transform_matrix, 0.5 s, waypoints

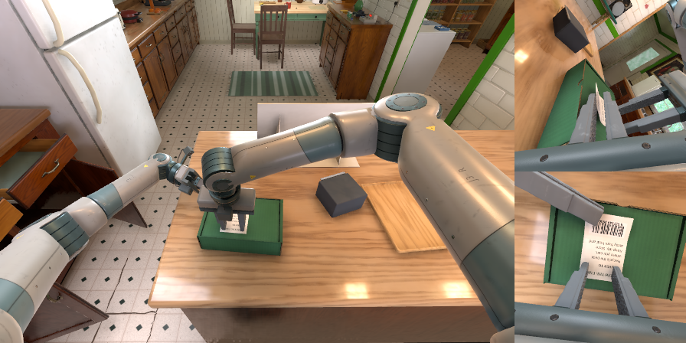R 498 99 87, 15 0 -99, -2 -100 0, 42. L 591 121 94, -33 -93 -15, -44 1 90, 13. Base. Camera 137 7 660, 71 5 -70, 7 -100 0
right matrix: 0.989 -0.019 0.148 0.498 -0.019 -1.000 -0.001 0.099 0.148 -0.002 -0.989 0.087; gripper: 0.042
left matrix: 0.835 -0.440 -0.329 0.591 -0.363 0.008 -0.932 0.121 0.412 0.898 -0.153 0.094; gripper: 0.013
base: 0.000 0.000 0.000

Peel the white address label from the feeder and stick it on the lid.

right matrix: 0.989 -0.018 0.145 0.497 -0.019 -1.000 0.001 0.099 0.145 -0.004 -0.989 0.093
left matrix: 0.836 -0.441 -0.327 0.618 -0.361 0.007 -0.932 0.197 0.414 0.897 -0.154 0.129
